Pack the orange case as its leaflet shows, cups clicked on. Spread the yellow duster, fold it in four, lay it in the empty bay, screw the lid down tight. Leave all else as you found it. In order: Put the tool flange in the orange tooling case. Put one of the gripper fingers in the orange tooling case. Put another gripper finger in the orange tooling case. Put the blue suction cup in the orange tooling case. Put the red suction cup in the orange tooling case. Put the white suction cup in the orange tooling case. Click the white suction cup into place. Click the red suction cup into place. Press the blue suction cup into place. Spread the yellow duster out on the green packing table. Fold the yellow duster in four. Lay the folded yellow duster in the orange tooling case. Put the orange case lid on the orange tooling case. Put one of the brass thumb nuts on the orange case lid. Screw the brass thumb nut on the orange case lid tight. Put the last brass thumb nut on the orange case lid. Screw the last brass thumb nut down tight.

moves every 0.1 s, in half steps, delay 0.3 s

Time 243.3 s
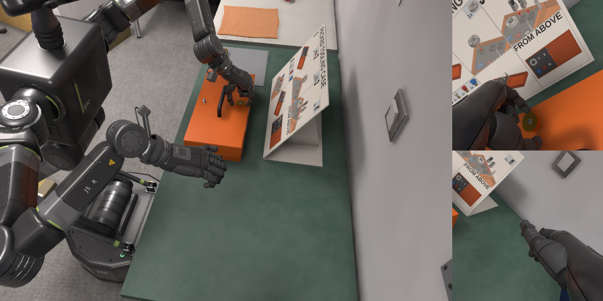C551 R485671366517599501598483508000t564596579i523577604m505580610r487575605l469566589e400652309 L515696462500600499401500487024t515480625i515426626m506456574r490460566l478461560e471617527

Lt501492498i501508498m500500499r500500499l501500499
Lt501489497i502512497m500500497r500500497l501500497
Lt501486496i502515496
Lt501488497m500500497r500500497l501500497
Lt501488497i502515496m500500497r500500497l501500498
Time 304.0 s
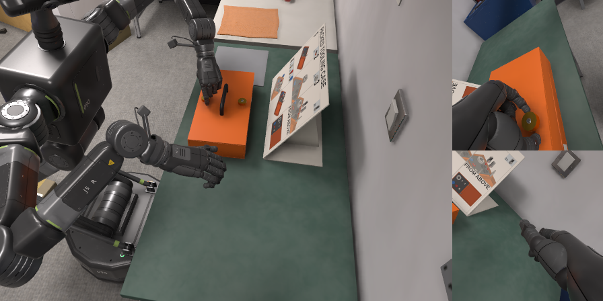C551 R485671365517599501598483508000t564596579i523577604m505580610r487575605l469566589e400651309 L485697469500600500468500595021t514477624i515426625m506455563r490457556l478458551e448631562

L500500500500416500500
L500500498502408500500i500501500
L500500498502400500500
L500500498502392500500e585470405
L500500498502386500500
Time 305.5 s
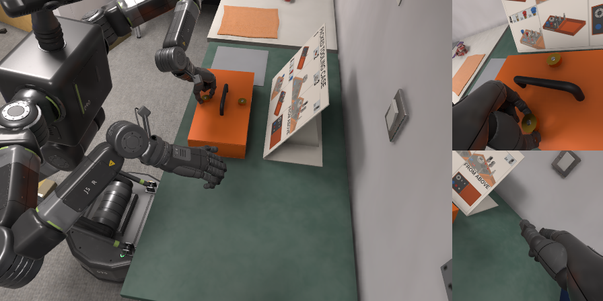C551 R485671365517599501598483508000t564596579i523577604m505580610r487575605l469566589e400651309 L485697468501600499424500435015t515474625i515432626m506456574r490460566l479461560e474625526

L496502504500594502500t503467486m500500497r500500497l501499497
L498502504498610502500m500500497r500500497l501500497
L498502504498614500500t500469487m500500497l500500498
L498502504500614500500t500470488i506531487m500500497r500499497l500500498e421536618
Re500502500 L498504504500610500500t499471489i506530488m500500497l500500498
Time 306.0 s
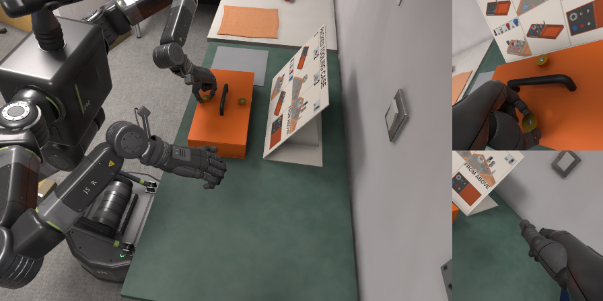C551 R485671365517599502598483508000t564596579i523577604m505580610r487575605l469566589e400651309 L484697469500600500408500461011t518471624i515434625m506456570r490460563l479461556e470623533

L498504504500602500500t498472489i505529488m500500497r500499497l500499498e427522580
L498504504500594502500t498474490i505528489m500500497r500499497l500499498
L496504502500586502500m500499498
L496504502500580502500t502473489i501530487m500499498r500499498l500499499
L496504502500576502500t507470488i497533485r500499499l500499499
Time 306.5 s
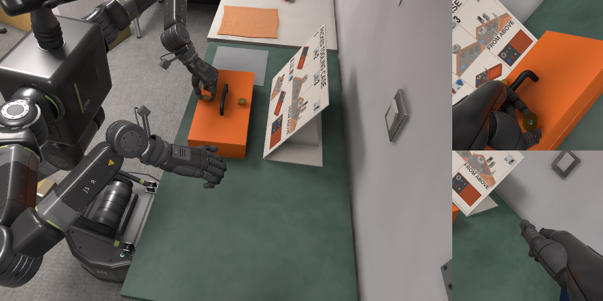C551 R485671365517599501598483508000t564596579i523577604m505580610r487575605l469566589e400652309 L485697469500600500414500550010t518470624i515434625m507456565r490459559l479460553e453630558

L498502504500572500500t510470488
L504502504500570500500t510469487
L502502504500570500500
L500504502502570502500
L498502502502570502500
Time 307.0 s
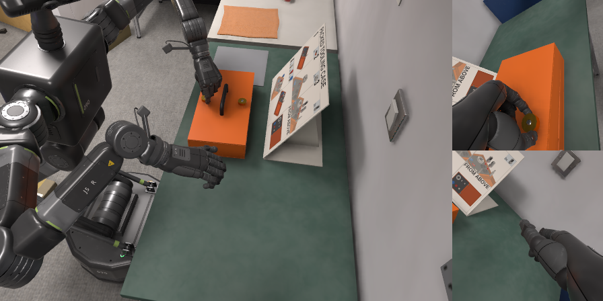C551 R485671365517599501598483508000t564596579i523577604m505580610r487575605l469566589e400652309 L485697469500600500464500593011t513470624i516434625m507455563r490457556l478458551e448632562

L498502502502570502500t500470487
L498502502500552500500
L498502504500526500500
hold
hold
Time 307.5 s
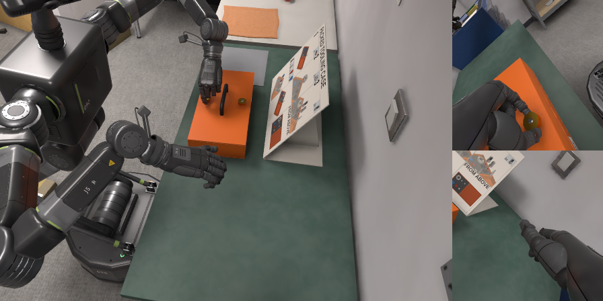C551 R485671365517599501598483508000t564596579i523577604m505580610r487575605l469566589e400652309 L486697469500600500521500598010t519470624i515434625m507455563r490457556l478458551e455636558

Lt499470487i506534485
L498502504502510500500
L498502504502532500500e520498480
L498502504502554500500
L498502502500568500500
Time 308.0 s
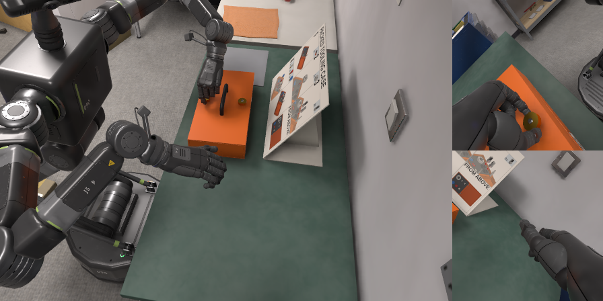C551 R485671365517599501598483508000t564596579i523577604m505580610r487575605l469566589e400652309 L486697469500600499532501595010t519470624i515434625m507455563r490457556l478458551e457636556

L500502502500564500500t498470487e538502455
L500502504500538500500
L498502504502516500500
hold
hold
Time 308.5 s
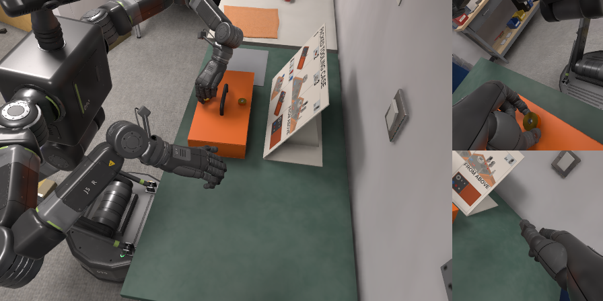C551 R485671365517599501598483508000t564596579i523577604m505580610r487575605l469566589e400651309 L485697469500600499569501572010t518470624i515434625m507455562r490457556l478458551e465637547

L500502504500514498500
L500502504500528498500
L500502502502536498500
L500502502502534500500
L500502504500524500500
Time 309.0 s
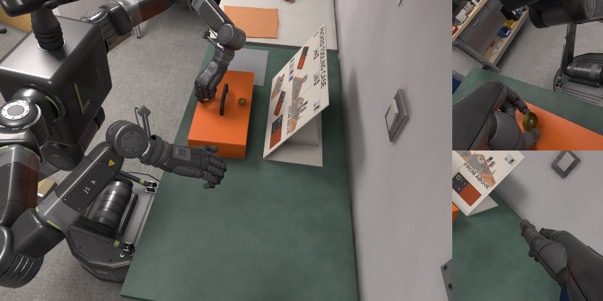C551 R485671365517599501598483508000t564596579i523577604m505580610r487575605l469566589e400651309 L485697469500600499575501566010t516470624i515434625m507455562r490457556l478458551e466637545

hold
L500502504500504498500
hold
hold
L500502502502514498500
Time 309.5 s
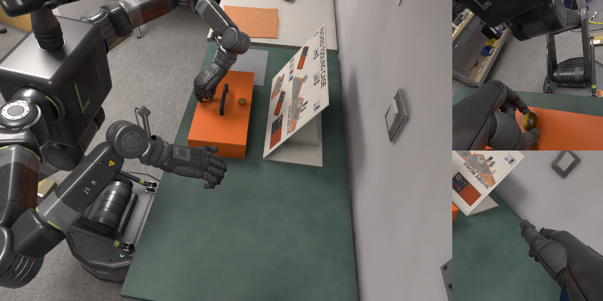C551 R485671365517599501598483508000t564596579i523577604m505580610r487575605l469566589e400652309 L485697469499600499586501551010t516470624i515434625m507455562r490457556l478458551e469637542

L500502502500526498500e512492479
L500502502500524498500
hold
hold
L500502504500514498500
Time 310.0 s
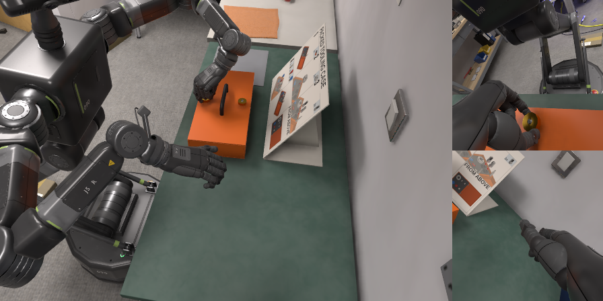C551 R485671365517599501598483508000t564596579i523577604m505580610r487575605l469566589e400652309 L485697468499600500591501542010t516470624i515434625m507455562r490457556l478458551e470637540

L500502502500526498500t498470487i506535484
L500502502500522500500
hold
L502502504500504498500
hold
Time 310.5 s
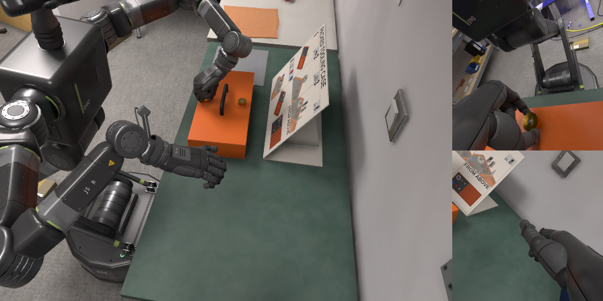C551 R485671365517599501598483508000t564596579i523577604m505580610r487575605l469566589e400652309 L485697468500600500595501531010t516470624i516434625m507455562r490457556l478458551e471637537

hold
L500502502500514498500
L500502502500526498500t502470487
L500502502500534498500
L500502502500534498500
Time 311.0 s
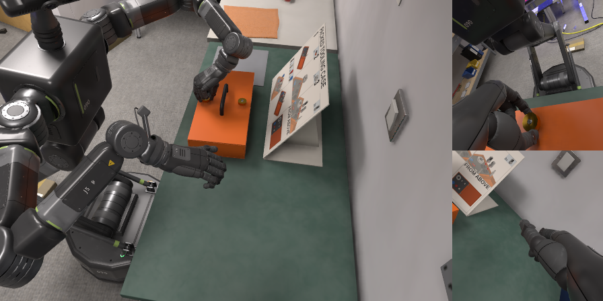C551 R485671365517599501598483508000t564596579i523577604m505580610r487575605l469566589e400652309 L485697468499600500596501528010t514470624i517434625m507455562r490457556l478458551e472637536

L500502502500524498500
hold
hold
L502502504500516498500e505494486
L502502504500526498500
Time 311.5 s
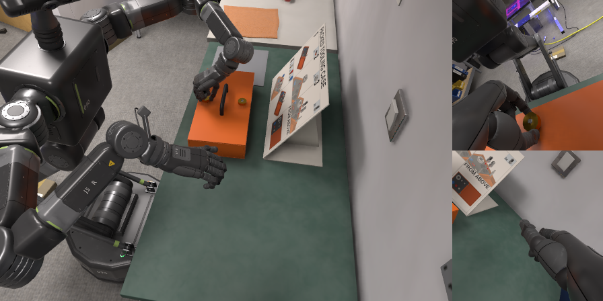C551 R485671365517599501598483508000t564596579i523577604m505580610r487575605l469566589e400652309 L485697468499600500600501506010t515470624i516434625m507455562r490457556l478458551e474637532

L500502504500522498500
hold
L502502504
hold
hold
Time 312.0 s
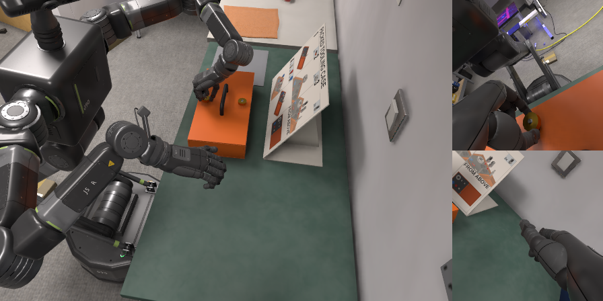C551 R485671365517599502598483508000t564596579i523577604m505580610r487575605l469566589e400652309 L485697468499600500600501494010t516470624i516434625m507455562r490457556l478458551e475636529

L502502504500516498500
L502502504500528498500
L500502504500524498500
hold
hold
Lt499477492i504527490
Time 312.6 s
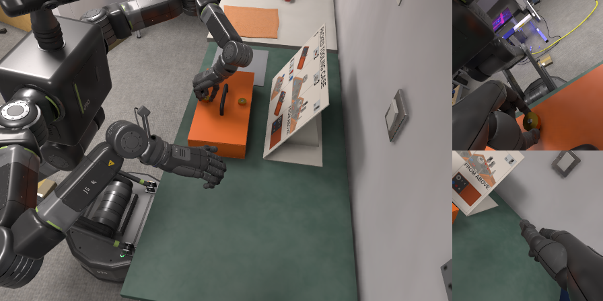C551 R485671365517599501598483508000t564596579i523577604m505580610r487575605l469566589e400652309 L485697468500600501599501484010t517470624i516434625m507455562r490457556l478458551e476637527

L502500504t499492498i501510498
Lt500501500i500499500
L502498504i499499500
L502498504498502500500t500502500i500499500
Lt500502500i501499500
Lt499507500i500496500m500501502r500501501l500501501
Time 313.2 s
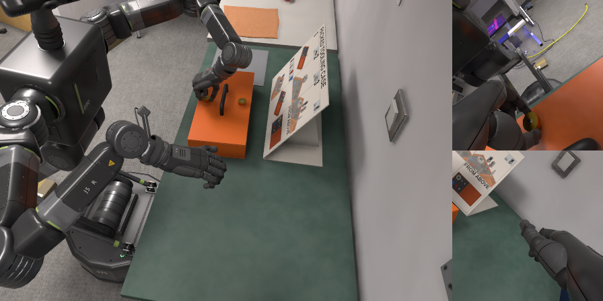C551 R485671365517599501598483508000t564596579i523577604m505580610r487575605l469566589e400652309 L485697468500600501598500482013t518471624i516432626m507455562r490457556l478458551e476637527

L498498502t499509500i500492499m500501506r500503503
Lt498508500i499491499m500502507r500502506l501502505
Li499495499m500501507l501501504
Li500501500m500500506r500500503
Lr500500502l500500502
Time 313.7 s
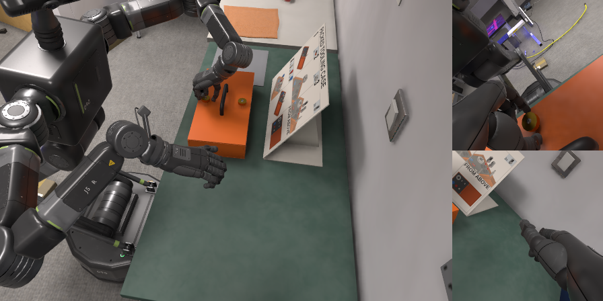C551 R485671365517599501598483508000t564596579i523577604m505580610r487575605l469566589e400651309 L485697468500600500598500481025t516480624i515423625m507457568r490460559l478460553e476637527

Li500503501r500500502
L498498502500480500500t500498500i500503500r500500504l500501504e495492510
L500500504500442500500t500492499i500506499r500500502l501500502
L500500504500412500500t500499500i500502500r500500502l501500502
L499500506500402500500t500496500i500505500e463504573
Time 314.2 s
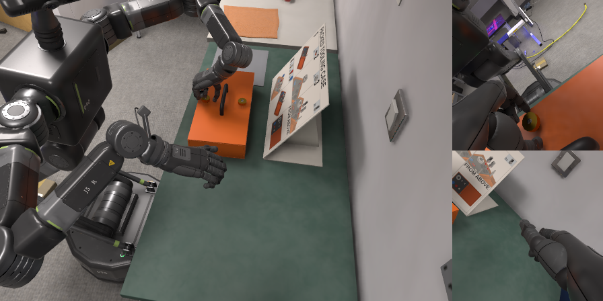C551 R485671365517599501598483508000t564596579i523577604m505580610r487575605l469566589e400652309 L485697468500600500599500485026t515482624i515425625m507457574r490460564l478461557e476636527

L498498504500400500500t500489498i501512498m500500497r500499498l500500498
L498500504498398498500t500502501i500498501m500500501r499500500l500500501
L500500504498398498500r500500501l500500501e443496577
L502498504498398498500i499493501
L500500502500400500500i499494500
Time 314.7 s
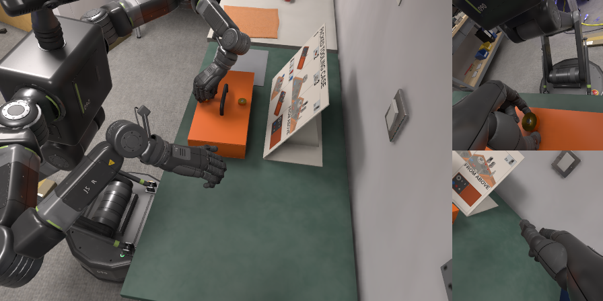C551 R485671365517599501598483508000t564596579i523577604m505580610r487575605l469566589e400651309 L485697469499600501584500554013t515472623i516432625m507457572r490459565l479461558e469636540

L496500502500398500500e441490559
L496500502498418500500t500493500i500507500
L496500500498456500500i500512500
L500500500500484500500t500493500
L500500502500494498500t500494500i500501500
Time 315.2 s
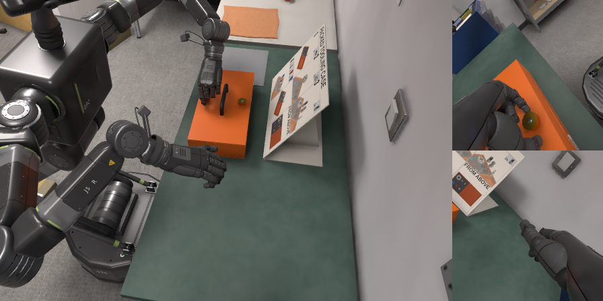C551 R485671365517599501598483508000t564596579i523577604m505580610r487575605l469566589e400652309 L485697469500600500508500600022t515479625i515426626m507457575r490460566l479461560e453634559

L500500504500496498500t500494498i501508498m499500499r500500499
Lt501484495i502519494m500500497r500500497l500500498
L500500502500498500500t502477491i504529489l501500497
L500500502502496500500t503474490i505532487m500500497r500500497
L502500502502504500500t504470488i507535485m500500497r500500497l501499497
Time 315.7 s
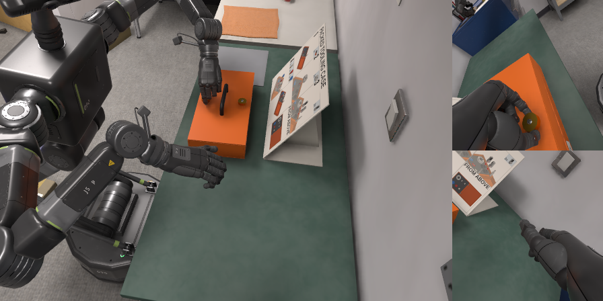C551 R485671365517599501598483508000t564596579i523577604m505580610r487575605l469566589e400652309 L485697469500600500499500600011t515470624i515432626m506457573r490460565l479461559e451634561

L502500502500522500500t505469487i507535484m500500497r500500497
L502502502500536500500m500500497r500500497l500500498
L502502502500542500500m500500497r500500497l500500498
L502502502502542500500e526498476
L500502502502544500500t500469487m500500497r500499497l500499498
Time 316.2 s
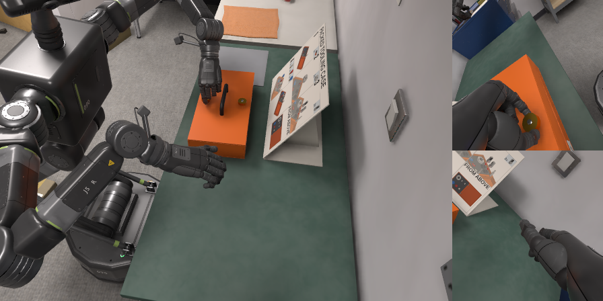C551 R485671365517599501598483508000t564596579i523577604m505580610r487575605l469566589e400652309 L485697469500600499510501600010t517470624i515434625m507456569r490460561l479460555e453635559

L498502502502544500500t497470487m500500497l500499498
L498504502500544500500
L496502504500536500500t494470487m500499498r499499499l500499499
L496502504502522500500
Lt492471487m500499499r499499499
